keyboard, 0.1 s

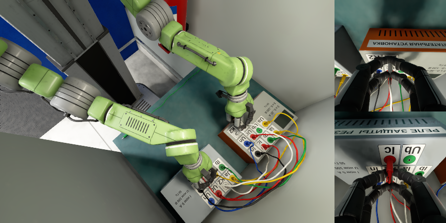R 99 618 -56, 35 85 -40, 74 2 68, 0, tips 18 -5 144, 18 4 143, -18 8 146, -18 -8 146. L 252 619 145, 35 86 -38, 74 0 67, 0, tips 18 5 145, 18 -4 146, -18 -8 145, -18 8 145. Base. Camera 746, -6 95 30, 100 6 0

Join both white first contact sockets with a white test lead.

R> z7 thumb 0 -4 1 index 0 7 2 middle 0 7 2 ring 0 -7 2 L> z6 thumb 0 6 2 index 0 -7 3 middle 0 -6 2 ring 0 7 2
